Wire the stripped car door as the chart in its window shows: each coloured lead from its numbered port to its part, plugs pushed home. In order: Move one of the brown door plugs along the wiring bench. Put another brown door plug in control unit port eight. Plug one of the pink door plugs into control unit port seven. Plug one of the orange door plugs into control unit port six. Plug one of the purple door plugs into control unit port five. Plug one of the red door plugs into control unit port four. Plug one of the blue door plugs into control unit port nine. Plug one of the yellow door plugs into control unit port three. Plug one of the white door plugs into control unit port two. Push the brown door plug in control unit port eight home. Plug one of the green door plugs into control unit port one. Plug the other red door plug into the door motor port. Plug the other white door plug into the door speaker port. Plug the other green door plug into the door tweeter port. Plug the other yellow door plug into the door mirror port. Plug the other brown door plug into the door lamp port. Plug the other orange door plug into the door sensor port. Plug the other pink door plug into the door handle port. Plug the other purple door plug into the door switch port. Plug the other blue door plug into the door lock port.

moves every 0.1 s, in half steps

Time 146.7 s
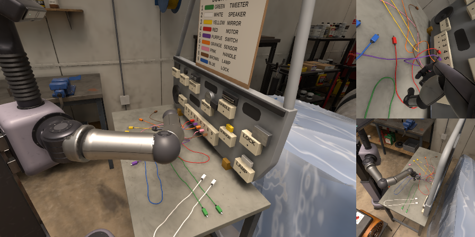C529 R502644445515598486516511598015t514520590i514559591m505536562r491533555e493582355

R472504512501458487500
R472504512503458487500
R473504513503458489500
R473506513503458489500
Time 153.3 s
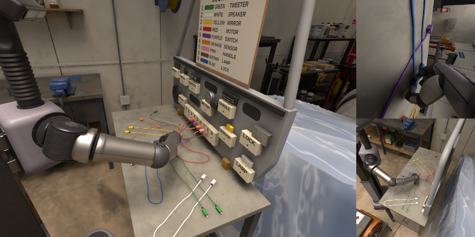C529 R468671465481573566404499473005t514526591i515550592m505536562r491533555e485610379

Rt502516491i503485490m500500497r500500497
Rt503522487i504481486
Rt503521487m500500497
R498490499t503523486i504480485m500500497r500500498
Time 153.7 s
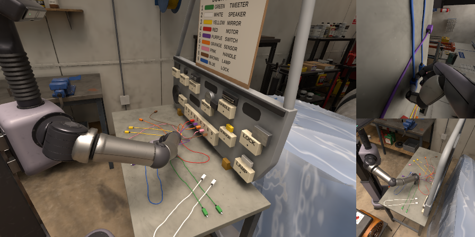C529 R468671465481573566404499473003t515527590i516549591m505536559r491533553e485610379

R498480501i504479485r500500498
R498462501m500500497r500500498
R496450501r500500498
R496450499
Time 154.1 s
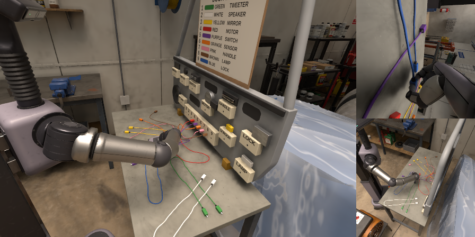C529 R468665465481573566404500473003t514527591i516549592m505536556r491534550e486607377

R498458499m500500498r500501498
hold
R498488501
Rm500501499r500501499
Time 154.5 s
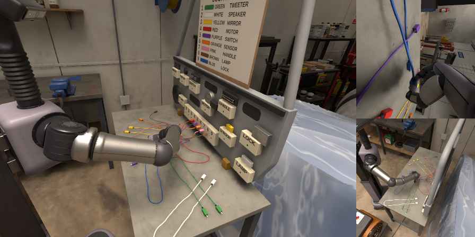C529 R468661465481573565404500473003t514527591i516549592m505537554r491535548e487605376

hold
R498498501
hold
R498490501
R498476501
R504452499501504502500m500501499r500501499
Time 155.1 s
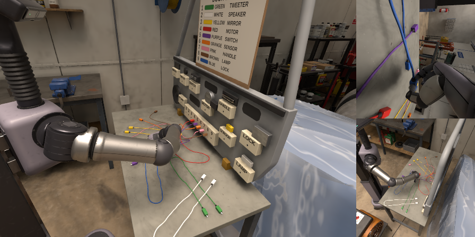C529 R468659465481573566404499473004t514527591i516549592m505537553r491535548e488604376

R515426496499512504500
R528412495498520509500e516472465
R541414491497530511500
R549424489498534515500
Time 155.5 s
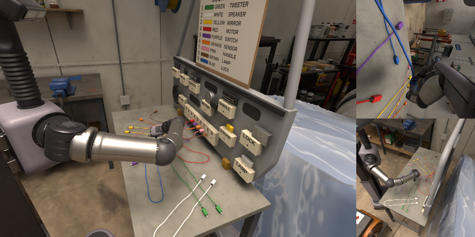C529 R473646464486573567401495485004t514527591i516549592m505538552r491536547e490599371

R553432490498538515500
R557436489500540516500
R559438489500542516500
R561448488501542518500
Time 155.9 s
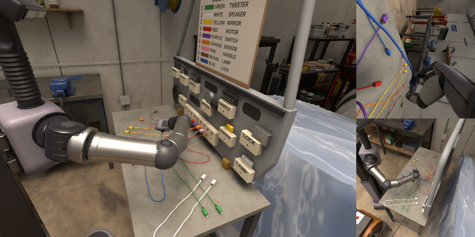C529 R484636462495573569401485509004t514527591i516549592m505538552r491536547e492595363

R563458488503544518500
R561474490505544517500
R559488489505542517500
R557496489507540517500
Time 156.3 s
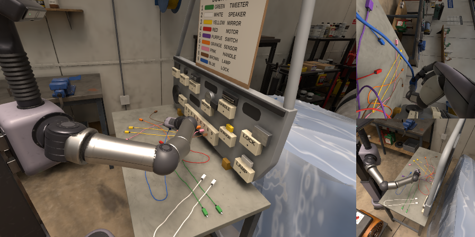C529 R495631461505571570409475532004t514527591i516549592m505538552r491536547e492594356

R557498489506540515500
R555500490508540514500
R555498490508540514500
R557502489510540514500
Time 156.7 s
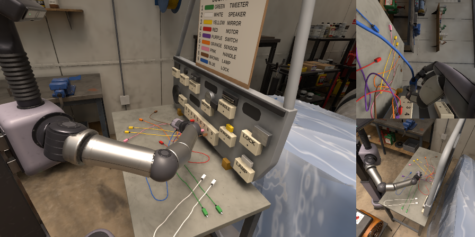C529 R505631459515569571421465550004t514527591i516549592m505538552r491536547e492595351

R561504488510542514500
R563514488512544513500
R561522488512544513500
R560528490513544511500
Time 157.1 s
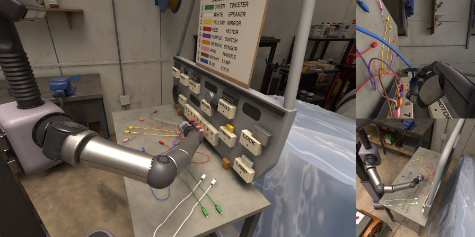C529 R516634457527566570439455565004t514527591i516549592m505538552r491536547e491597347

R558532491513542511500
R558534491513540509500
R558536491515540509500
R561536494512536507500
